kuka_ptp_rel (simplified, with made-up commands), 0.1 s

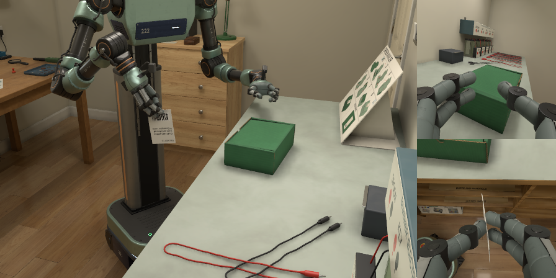R joints 14 32 118 52 -93 72, 528 -255 153, 44 36 -82, 64 -77 1, 0, tips 0 -7 145, 12 6 146, -12 8 147. L joints -8 12 105 95 -33 15, 562 160 133, 81 -58 3, -58 -81 8, 26, tips 0 22 146, 12 -20 147, -12 -21 147. Torso joints 732. Base. Camera 1601 -842 601, -74 54 -41, 59 81 0

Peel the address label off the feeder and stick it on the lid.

R: PTP_REL {A1 -0.07, A2 -0.06, A3 0.36, A4 -0.12, A5 -0.15, A6 0.19}
L: PTP_REL {A1 -0.18, A2 0.24, A3 0.16, A4 0.42, A5 0.11, A6 -0.17}
L: GRIP(25.3)
SET_base({forward 0.3, left -0.5, turn_left 0.02})
